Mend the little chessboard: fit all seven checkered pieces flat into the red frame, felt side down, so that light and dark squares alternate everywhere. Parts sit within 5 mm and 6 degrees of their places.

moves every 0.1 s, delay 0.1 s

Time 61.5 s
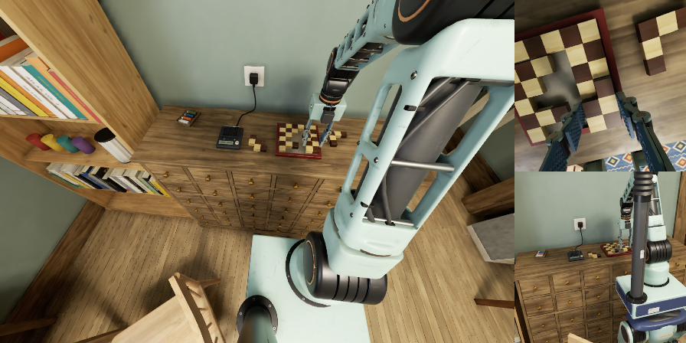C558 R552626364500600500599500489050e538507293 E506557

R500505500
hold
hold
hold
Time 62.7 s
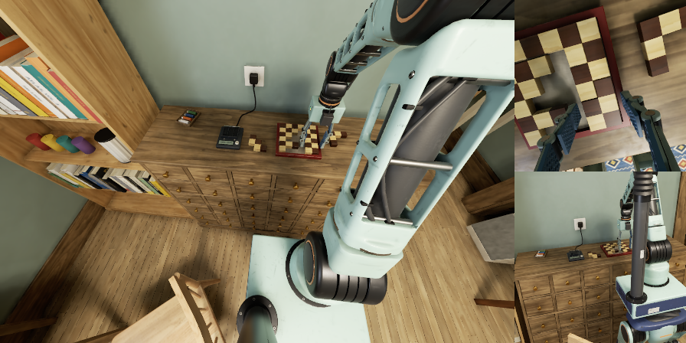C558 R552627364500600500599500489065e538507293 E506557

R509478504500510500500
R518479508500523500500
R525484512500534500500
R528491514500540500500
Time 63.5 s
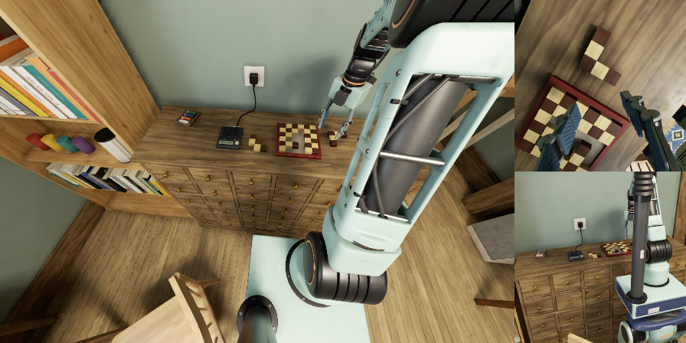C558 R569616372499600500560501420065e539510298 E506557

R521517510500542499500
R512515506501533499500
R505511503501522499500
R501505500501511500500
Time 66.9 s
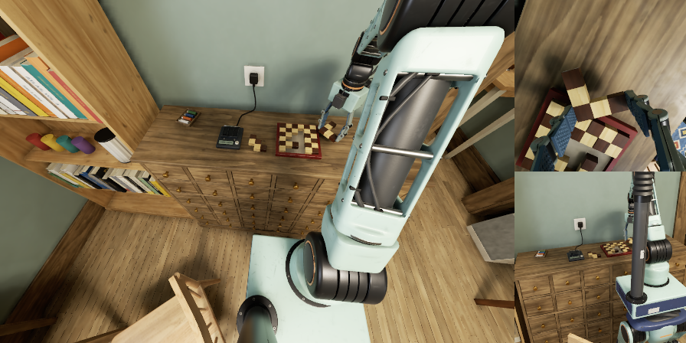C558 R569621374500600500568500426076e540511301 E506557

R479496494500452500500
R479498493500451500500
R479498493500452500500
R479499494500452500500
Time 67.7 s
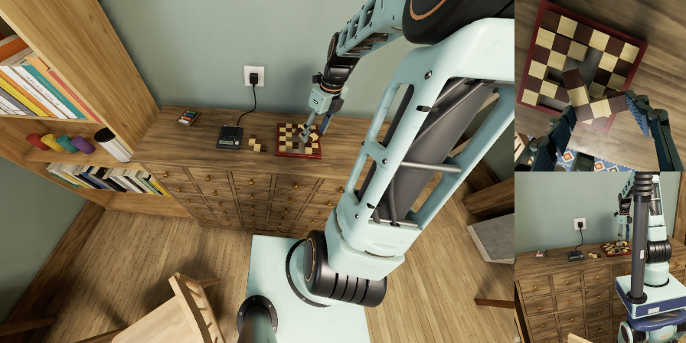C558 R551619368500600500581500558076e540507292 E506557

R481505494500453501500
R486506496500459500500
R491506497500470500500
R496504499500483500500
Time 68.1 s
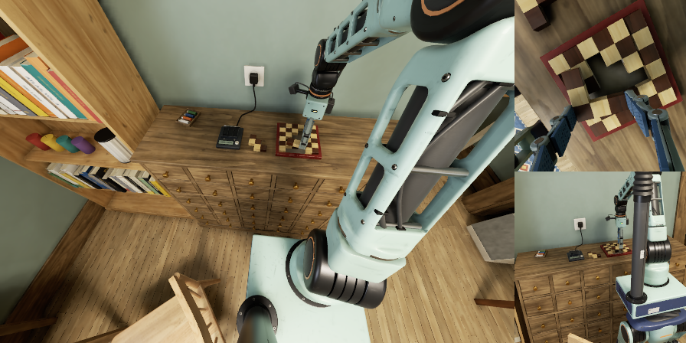C558 R543622365500600500526499597076e541506290 E506557

R499502499500493500500
hold
R500500500
hold
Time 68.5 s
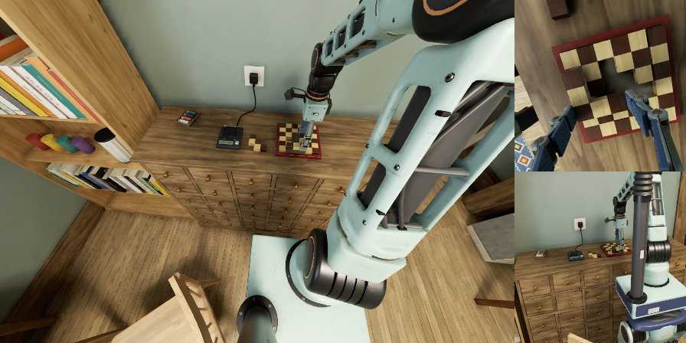C558 R542623365500600501510499599076e541506290 E506557

R500501500
R500503500500500501500
R500505500
R500506500
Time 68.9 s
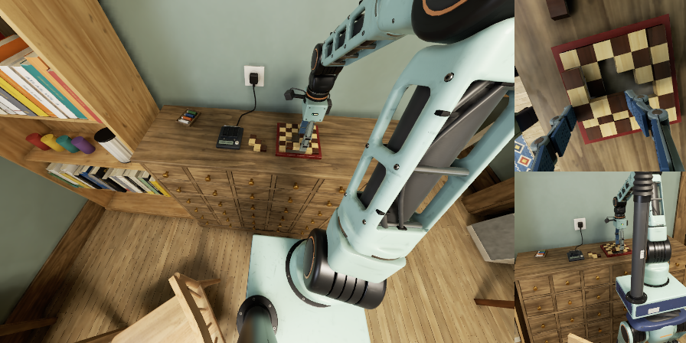C558 R542623365500600501510499599076e541506291 E506557

R499505500
R499505500
R500505500
R500505500
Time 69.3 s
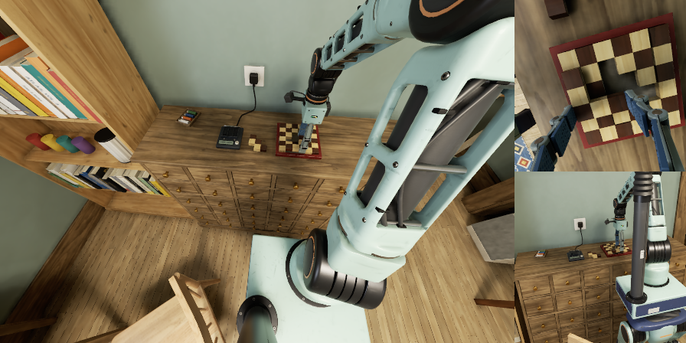C558 R541626365500600501510499599076e542507292 E506557

R500505500
R500505500
R500504500
hold
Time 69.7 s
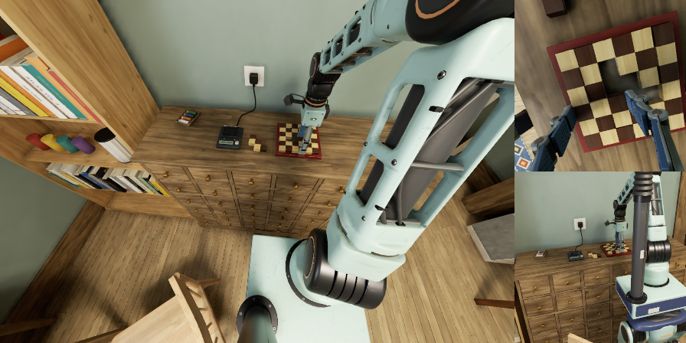C558 R541628365499600501510499599076e542507293 E506557

hold
hold
R500500500500500500515
hold
hold
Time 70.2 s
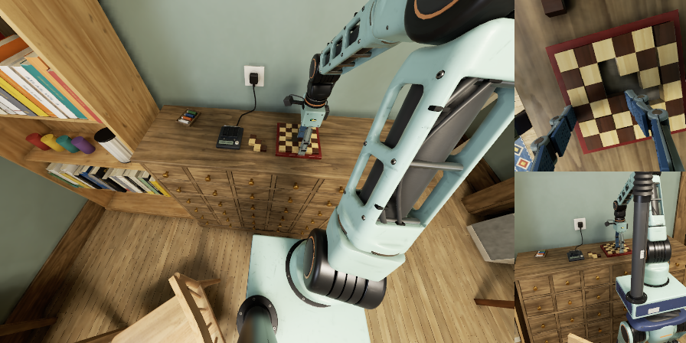C558 R541629365500600501510499599077e542507293 E506557

hold
hold
hold
R500498500
R500496500
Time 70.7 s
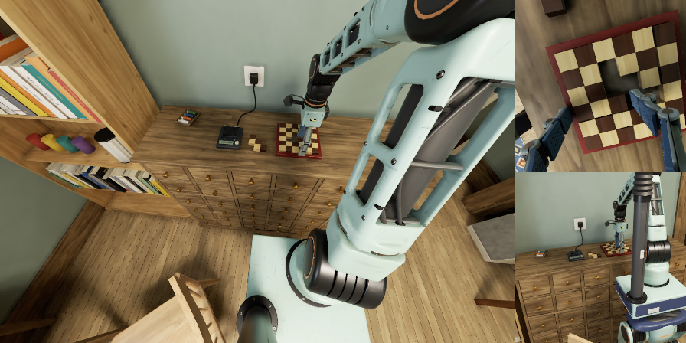C558 R541629365500600501510499599091e542507293 E506557

R499491500500502500500
R497485500500506500500
R493482501500516500500
R487484501500529500500
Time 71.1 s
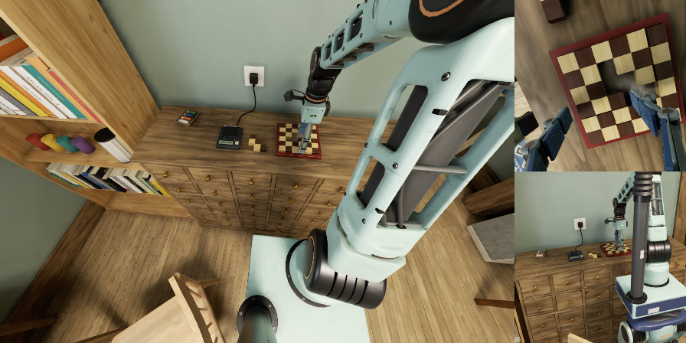C558 R540624365500600501517499598091e541506291 E506557

R482488501500538500500
R479490501500542500500
R478492501500545500500
R478494501500545500500
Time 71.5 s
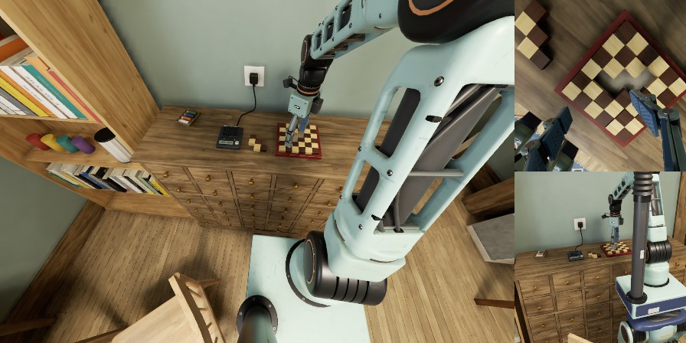C558 R532618366500600501568499573091e537505289 E506557

R478496502500544500500
R478497502501544500500
R478499501500544500500
R477499500500545500500
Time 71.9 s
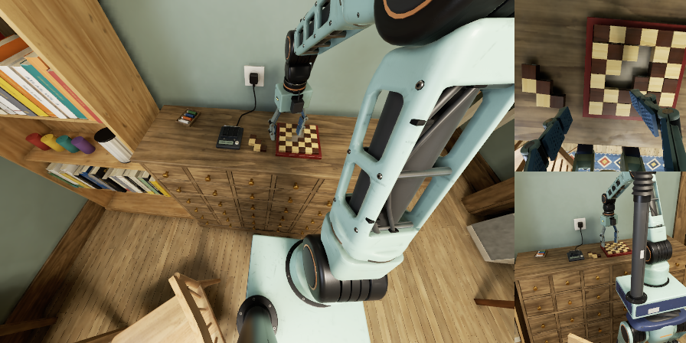C558 R523617366501600501599499515091e532505289 E506557

R477500501500544500500
R477501501501544500500
R478503501501544501500
R478503501501544501500
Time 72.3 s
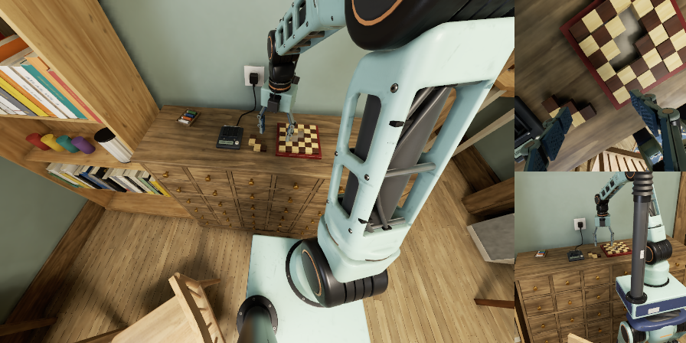C558 R513617366501600501587499450091e527506290 E506557

R478504502500544501500
R477506501500545500500
R480509501500545500500
R482511501501544501500
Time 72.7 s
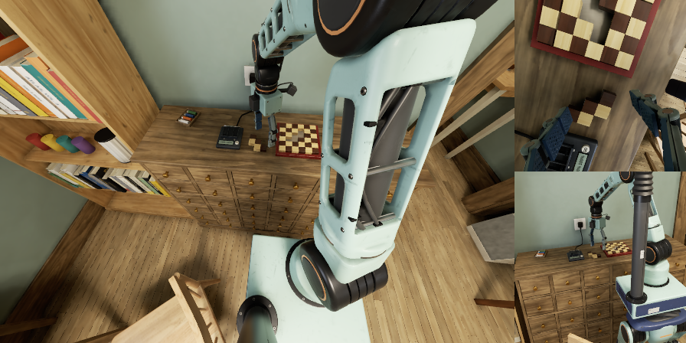C558 R503619367501600500537500407091e521507292 E506557

R487511501501538501500
R493508500500527500500
R497505500500516500500
R499503500500507500500
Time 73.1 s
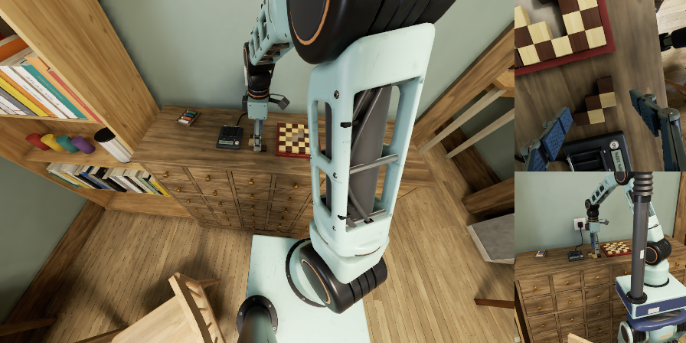C558 R498623367500600500489500401091e516509294 E506557

hold
hold
hold
R501503500500500501474
R501506500
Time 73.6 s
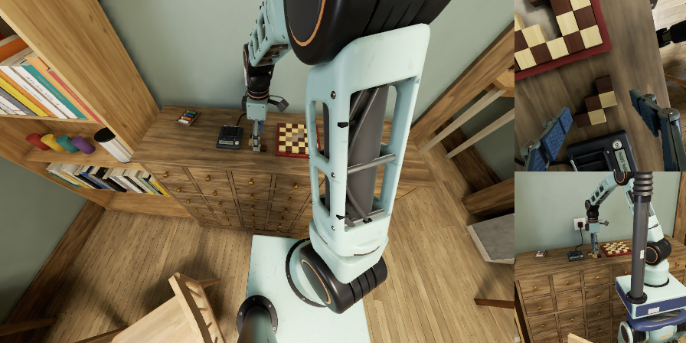C558 R498624367500600500485500401091e516509294 E506557

R500508500
R499508500
R500509500
R501509499
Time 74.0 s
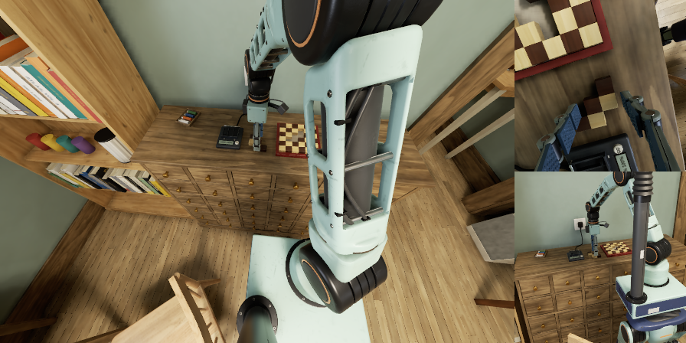C558 R498627367499600500485500401065e516510295 E506557

R500506499
hold
hold
hold
R501500501500500500478
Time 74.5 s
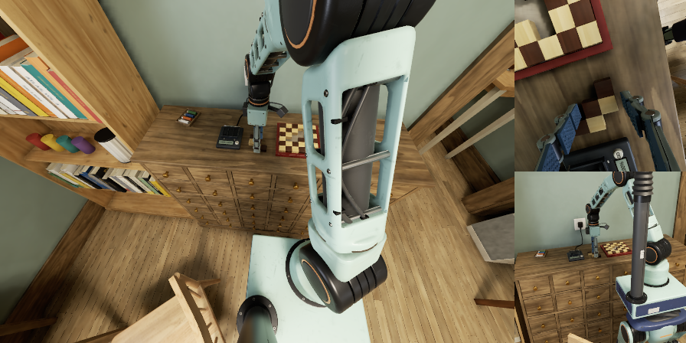C558 R498629367499600500485500401065e515510296 E506557

hold
R500500500
hold
hold
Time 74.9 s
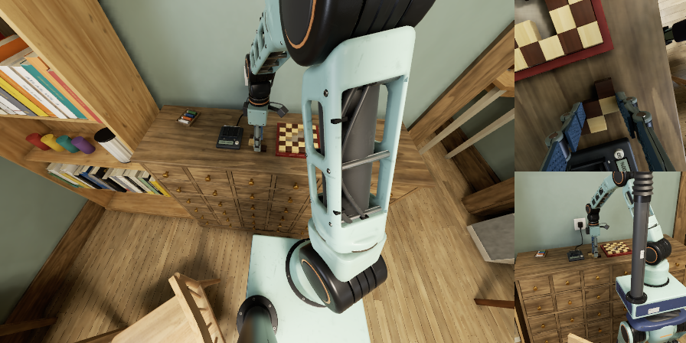C558 R498629367499600500485500401050e515510296 E506557

hold
R500497500
R500491500500500500490
R506484502500498500500
R516479504500493500500
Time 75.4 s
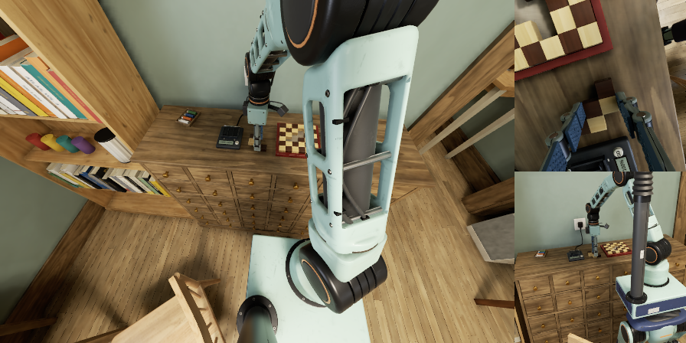C558 R498628367499600500485500401050e516510295 E506557

R527479507500483500500
R535483510500470500500
R539489512500459500500
R541494512500454500500
